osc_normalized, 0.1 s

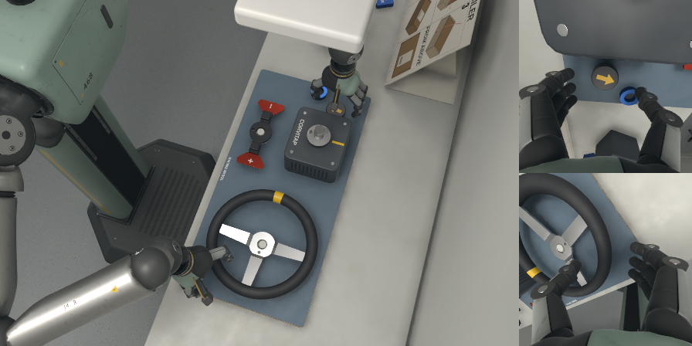R 427 -273 96, 24 15 -96, -56 -79 -27, 72, tips 0 -46 145, 23 43 146, 0 43 146, -23 43 146. L 576 246 79, 1 -1 -100, -100 -1 -1, 90, tips 0 55 145, 23 -53 147, 0 -53 147, -23 -53 147. Base. Camera 657 -437 1283, -16 33 -93, 94 32 -5

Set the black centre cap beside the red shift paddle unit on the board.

[0.000, 0.000, 0.000, 0.000, 0.000, 0.000, -0.14, 0.000, 0.000, 0.000, 0.000, 0.000, 0.000, 0.000, 0.000, 0.000, 0.000, 0.000, 0.000, 0.001, -0.001, -0.049, -0.012, -0.013, 0.017, -0.23, 0.000, -0.019, 0.000, 0.000, 0.019, 0.000, 0.000, 0.019, 0.000, 0.000, 0.019, 0.000, 0.000, 0.000, 0.000]
